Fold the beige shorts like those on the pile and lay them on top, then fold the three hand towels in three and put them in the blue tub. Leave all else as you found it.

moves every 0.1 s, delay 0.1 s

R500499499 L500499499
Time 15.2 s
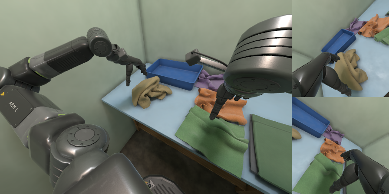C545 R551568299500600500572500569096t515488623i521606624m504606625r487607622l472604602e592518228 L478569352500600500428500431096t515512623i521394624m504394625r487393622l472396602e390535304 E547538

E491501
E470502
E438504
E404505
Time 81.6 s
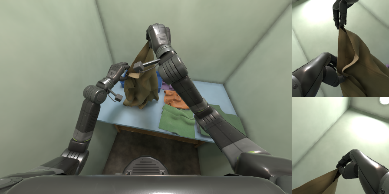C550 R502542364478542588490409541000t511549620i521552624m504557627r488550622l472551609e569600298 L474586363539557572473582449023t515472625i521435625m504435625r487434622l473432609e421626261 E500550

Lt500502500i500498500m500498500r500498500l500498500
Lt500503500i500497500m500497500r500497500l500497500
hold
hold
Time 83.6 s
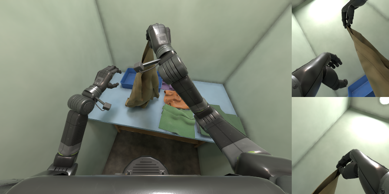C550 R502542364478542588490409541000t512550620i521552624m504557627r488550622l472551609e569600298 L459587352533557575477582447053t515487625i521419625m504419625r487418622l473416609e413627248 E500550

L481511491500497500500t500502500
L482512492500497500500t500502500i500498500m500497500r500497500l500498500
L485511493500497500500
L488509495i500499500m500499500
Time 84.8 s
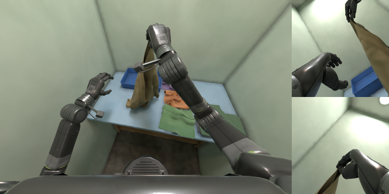C550 R502542364478542588490409541000t511550620i521552624m504557627r488550622l472551609e569600298 L448595348528557577480582446059t515490625i521416625m504416625r487415622l473413609e407626235 E500550

hold
hold
hold
hold
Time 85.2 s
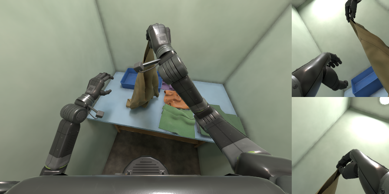C550 R502542364478542588490409541000t512550620i521552624m504557627r488550622l472551609e569600298 L448595348528557577480582446059t515490625i521416625m504416625r487415622l473413609e407626235 E500550

hold
hold
hold
hold
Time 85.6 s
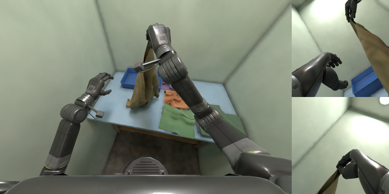C550 R502542364478542588490409541000t512550620i521552624m504557627r488550622l472551609e569600298 L448595348528557577480582446059t515490625i521416625m504416625r487415622l473413609e407626235 E500550

hold
hold
hold
hold
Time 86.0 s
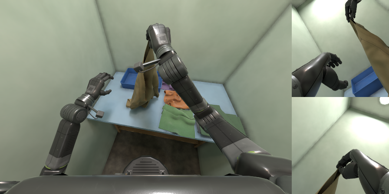C550 R502542364478542588490409541000t512550620i521552624m504557627r488550622l472551609e569600298 L448594348528557577480582446059t515490625i521416625m504416625r487415622l473413609e407626235 E500550

hold
hold
hold
hold
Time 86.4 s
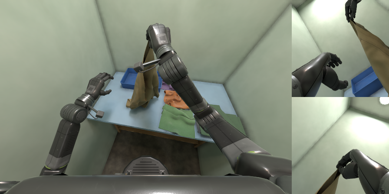C550 R502542364478542588490409541000t511550620i521552624m504557627r488550622l472551609e569600298 L448594348528557577480582446059t515490625i521416625m504416625r487415622l473413609e407626235 E500550

hold
hold
hold
hold
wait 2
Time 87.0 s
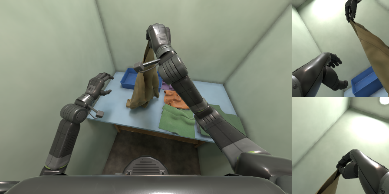C550 R502542364478542588490409541000t511550620i521552624m504557627r488550622l472551609e569600298 L448594348528557577480582446059t515490625i521416625m504416625r487415622l473413609e407626235 E500550

hold
hold
hold
hold
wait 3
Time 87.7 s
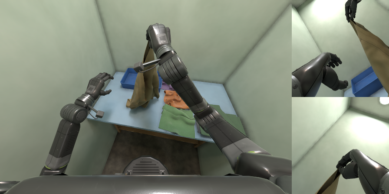C550 R502542364478542588490409541000t511550620i521552624m504557627r488550622l472551609e569600298 L448594348528557577480582446059t515490625i521416625m504416625r487415622l473413609e407626235 E500550

hold
hold
hold
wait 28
R501503494
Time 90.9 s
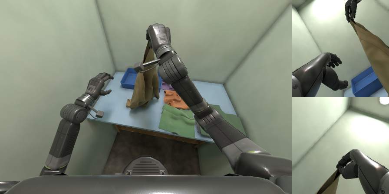C550 R502542364478542588490409541000t512550620i521552624m504557627r488550622l472551609e569600298 L448594348528557577480582446059t515490625i521416625m504416625r487415622l473413609e407626235 E500550

R501508489
R501515484
R501519481
R502522481499500500500
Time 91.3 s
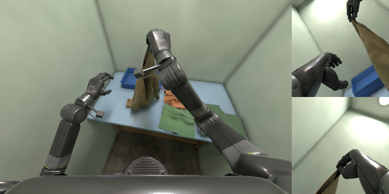C550 R502546360478542588490409541000t512550620i521552624m504557627r488550622l472551609e570603295 L448595348528557577480582446059t515490625i521416625m504416625r487415622l473413609e407626235 E500550

R502522483
R502521486498500500500e507513485
R502521487498500500500e507511486 Le504502500
R503522489497500499500
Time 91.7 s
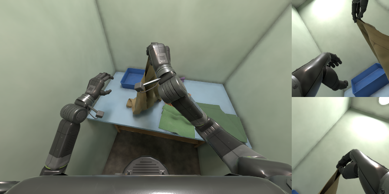C550 R503555353478544587490410542000t511550620i521552624m504557627r488550622l472551609e572610289 L448594348528557577480582446059t515490625i521416625m504416625r487415622l473413609e407626235 E500550

R502522490
R503521493497500499500 L501499500
R502521494497500499500
R502521495497500499500
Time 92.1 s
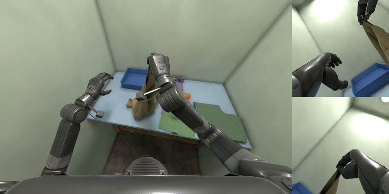C550 R503564350479547586489412546000t512550620i521552624m504557627r488550622l472551609e575615283 L448594348528557577480582446059t515490625i521416625m504416625r487415622l473413609e408626235 E500550

R502521496497500499500
R503521497497500500500
R503520498497500500500e507505488
R503521499496500499500e508504490
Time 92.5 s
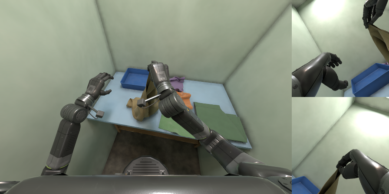C550 R504573348479550584488414549000t512550620i521552624m504557627r488550622l472551609e577618277 L448594348528557577480582446059t515490625i521416625m504416625r487415622l473413609e408626235 E500550

R503520501496500499500e507503491
R504521504495500499500e506503493
R504521508495500499500e506501495
R504520512494500498500e506499499
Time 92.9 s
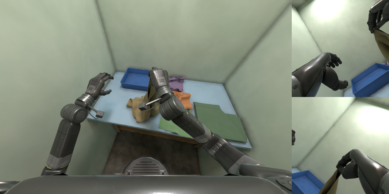C550 R505582349480556581487417554000t511550620i521552624m504558627r488550622l472551609e579620273 L448594348528557577480582446059t515490625i521416625m504416625r487415622l473413609e408626235 E500550

R505519514493500498500e505496502
R505519516493500498500e505496504
R505519517493500499500e504496505
R504518517493501499500e503496505
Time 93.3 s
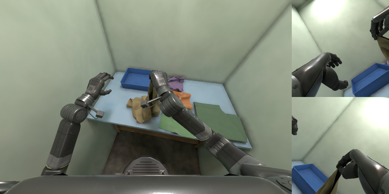C550 R507590355481563575484422561000t511550620i521552624m504558627r488550622l472551609e582619273 L448594348528557577480582446059t515490625i521416625m504416625r487415622l473413609e408626235 E500550

R504518516493501498500
R503517516494500498500
R503517516494500499500
R504516517495500499500
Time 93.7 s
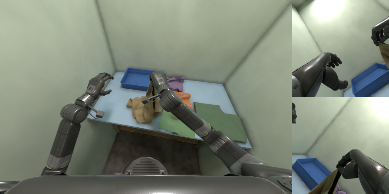C550 R508598361483570570483428568000t511550620i521552624m504558627r488550622l472551609e582617275 L448595348528557577480582446059t515490625i521416625m504416625r487415622l473413609e408626235 E500550

R504516517495500499500
R503514516495500499500
R503511515496500499500
R502508511497500499500
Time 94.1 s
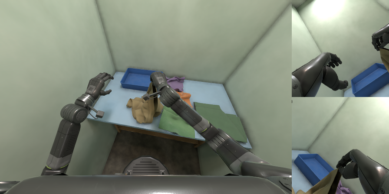C550 R509604367484575564482434573000t511550620i521552624m504557627r488550622l472551609e582616277 L448595348528557577480582446059t515490625i521416625m504416625r487415622l473413609e408626235 E500550

R502506508498500499500
hold
R501500501
hold
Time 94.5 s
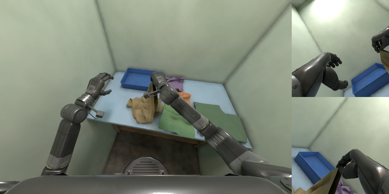C550 R510607370485576563482436574000t511550620i521552624m504557627r488550622l472551609e582615279 L448595348528557577480582446059t515490625i521416625m504416625r487415622l473413609e408626235 E500550

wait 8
R501499500500499500500 L505504496498500501500r500501500
R501500500500498500500 L510509492496500502500i500501500r500502500l500501500
R501500500499496500500 L517516487493500502500t500499500m500501500
R501500499499495500500 L521521485491500503500t500498500i500502500m500502500l500502500
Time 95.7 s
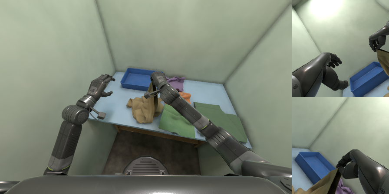C550 R510607370484577562480436574000t511550620i521552624m504557627r488550622l472551609e583614279 L451597346527561575479580443059t515490625i521416625m504416625r487416622l473414609e410627234 E500550

R502499500499495500500 L524524483490500504500t501496500i500502500m500501500
R501500500499495500500 L524524484490500504500t500499500m500502500r500502500
R501500500499495500500 L525524484489500504500t500497500i500502500l500501500
R501501500499495500500 L524524485489500504500t500493499i500505500m500503500l500502500
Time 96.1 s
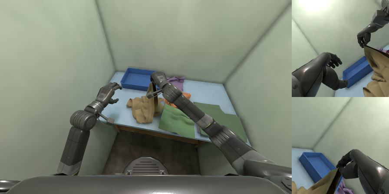C550 R510607370480578560475437573000t511550620i521552624m504557627r488550622l472551609e586612280 L459607340524571566476570433055t515487625i521418625m504417625r487418622l473416609e418630230 E500550

R501500500499495500500 L524524486489500504500t500499500i500501500m500501500
R501501500499496500500 L525524487490500504500t500495500i500503500m500502500r500502500e516504496
R500500500499496500500 L526524488490501504500t500503500i500499500e505502501
R500501500499496500500 L526525488489501504500t500501500i500501500m500502500l500501500e503501503
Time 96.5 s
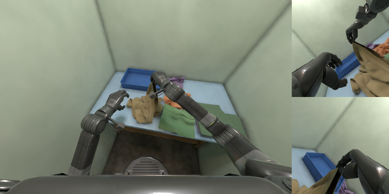C550 R510608370476578557470438572000t511550620i521552624m504557627r488550622l472551609e589610280 L469617334520581555472559424048t515483624i521421625m504419625r487419622l473418609e426632228 E500550

R500500500499495500500 L526524489489500504500e502501507
R500501500499495500500 L527524490490500504500t500499500m500502500r500501500e502501510
R500501500499496500500 L529523490490500504500t500496500i500502500m500501500l500501500e504501512
R501500500499496500500 L530523490490500504500t501500500i499500500r500502500e505501515
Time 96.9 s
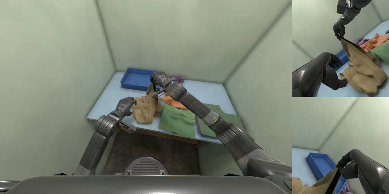C550 R510608370473579555466439571000t511550620i521551624m504557627r488550622l472551609e592607281 L480628329515589543469545416048t515485624i521422625m504422625r487421622l473418609e427633230 E500550

R501500500500496499500 L530522491490500504500t500496500i500503500m500501500l499502500e504500519
R500501500500496499500 L530524491489500504500t500501500i500500501m500501500r500502500e501499524
R499502500499496499500 L529523492489500503500t500496500i500502500e500498527
R500501500499496500500 L528525493489501503500t500501500i500499500m500501500e500498528
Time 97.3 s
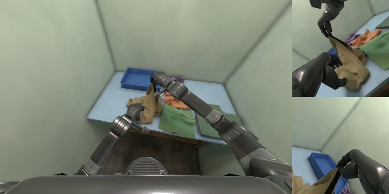C550 R510609370471580553461440570000t511550620i521551624m504557627r488550622l472551609e594605282 L491637325510595530468531411044t515482624i521423626m504423625r487422622l472421610e429633237 E500550

R500501500499496500500 L525526494490501503500i500500499e500497529
R500501500499496500500 L522527496490500504500e500495530
R500501500498497499500 L518526499491500503500e500494528
R500500500498497499500 L514524502492500503500e501494525
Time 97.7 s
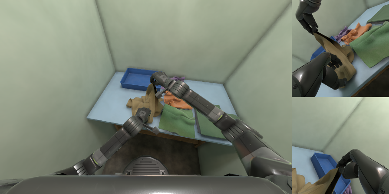C550 R510610370468581550458441569000t511550620i521551624m504557627r488550622l472551609e596603283 L501648323505599516466517407044t515483624i521423625m504423625r487423622l472421610e429632248 E500550

R499501500499497499500 L509520503494500502500e503496517
L506514503496500501500
L503507502498500500500
hold
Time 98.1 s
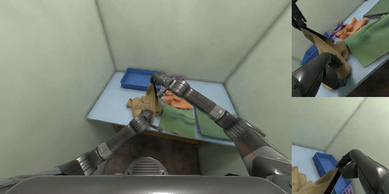C550 R510611370468582548455442568000t511550620i521551624m504557627r488550622l472551609e597600284 L504656324503600509466509406045t515483624i521423625m504423625r487423622l472421610e430630255 E500550

hold
hold
R499499499
hold
R497499499 L498500500
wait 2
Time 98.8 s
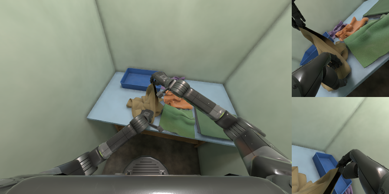C550 R510611370468582548455442568000t511550620i521551624m504557627r488550622l472551609e597600284 L504656324503600508466509406045t515483624i521423625m504423625r487423622l472421610e430630255 E500550

hold
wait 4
L500502499
L500504499
L500506499
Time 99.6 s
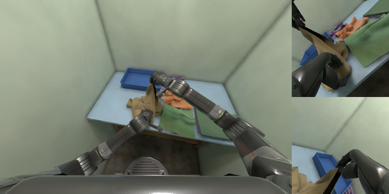C550 R509611370468582548455442568000t511550620i521551624m504557627r488550622l472551609e597600284 L504656324503600509466509406045t515483624i521423625m504423625r487423622l472421610e430630255 E500550

L499506500
L499506500
L499506500
L500505499
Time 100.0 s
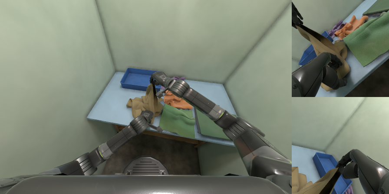C550 R509611370468582548455442568000t511550620i521551624m504557627r488550622l472551609e597600284 L504659324503600508466509406045t515483624i521423625m504423625r487423622l472421610e430630254 E500550

L500505499
L499505499
L499506500499501500500
L499506500
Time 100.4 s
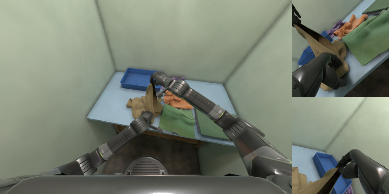C550 R509611370468582548455442568000t511550620i521551624m504557627r488550622l472551609e597600284 L504661324503600509466509406045t515483624i521423625m504423625r487423622l472421610e430631254 E500550

L500506500
L500506499i500501501
L499499499
Lr500500499
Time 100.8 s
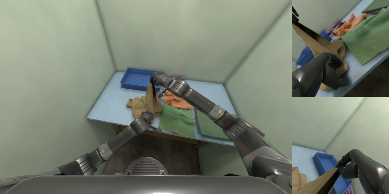C550 R509611370468582548455442568000t511550620i521551624m504557627r488550622l472551609e597601284 L505663325503600508465509407045t514483624i521423625m504423625r487423622l472421610e430631254 E500550

hold
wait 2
Lr501500500
Li500501499
L500501499
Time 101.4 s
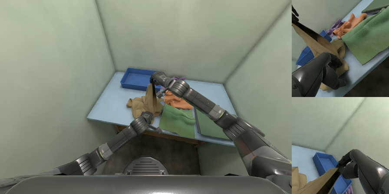C550 R509611370468582548455442568000t511550620i521551624m504557627r488550622l472551609e597600284 L504663325503600508465508407045t515483624i521424626m504423625r488423621l472421610e430630254 E500550

L500502500500499500500r500500501
hold
L500502501
hold
Lt501499500i500499500
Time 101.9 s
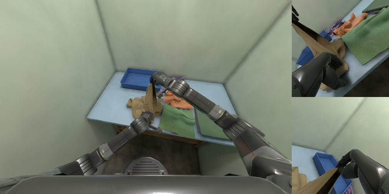C550 R509611370468582548455442568000t511550620i521551624m504557627r488550622l472551609e597600284 L505663325503600508466508406045t514484624i521424625m504423625r488423622l472421610e430631254 E500550

Lt501498500r499501500
L500502500501500500500
hold
Lt501497500
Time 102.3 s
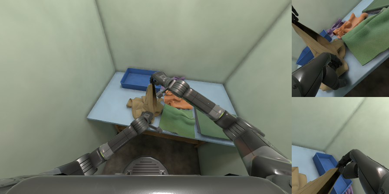C550 R509611370468582548455442568000t511550620i521551624m504557627r488550622l472551609e597600284 L505663325503600508466509406046t514484624i521423625m504423625r487423622l472421610e430631254 E500550

Lt501495500i500503500m500503500r500503500l500503500
Lt501494500i500502500m500501500r500505500l500506500
Lt502486498i500506499m500503499
Lt502477495i500510498m500506498r500505500l500504500
Lt502481496i500510499m500506499l500503500
